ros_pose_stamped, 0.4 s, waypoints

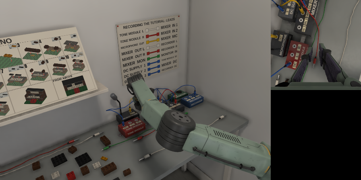R 838 -43 124, 8 -35 -93, -100 -4 -7, 20. Base. Camera 226 595 706, 66 -61 -43, -70 -71 -8
pose: {position: {x: 0.8384, y: -0.0427, z: 0.1238}, orientation: {x: 0.704, y: -0.687, z: 0.152, w: 0.097}}
gripper: {position: 0.0200}
base: {forward: 0.0000, left: 0.0000, turn_left: 0.000}

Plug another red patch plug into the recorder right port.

pose: {position: {x: 0.8449, y: 0.0022, z: 0.0846}, orientation: {x: 0.630, y: -0.776, z: -0.032, w: -0.018}}
base: {forward: 0.0000, left: 0.0002, turn_left: 0.000}
